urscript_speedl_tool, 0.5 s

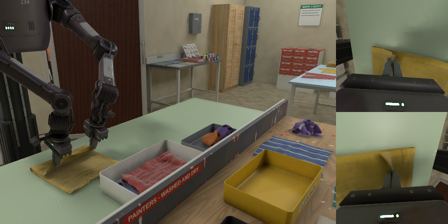R -449 513 913, -29 93 21, -76 -36 55, 3. L -345 513 1063, -29 93 22, 76 36 -55, 5. Base. Camera 562, 0 31 95, 100 0 0

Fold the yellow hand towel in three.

speedl(in_tool([-0.004, -0.035, 0.023, -0.11, 0.01, -0.01]), a=5) # right
rq_move(248) # right
speedl(in_tool([0.001, 0.032, 0.024, 0.11, -0.01, -0.01]), a=5) # left
rq_move(243) # left
set_base([0.000, 0.000, 0.000])
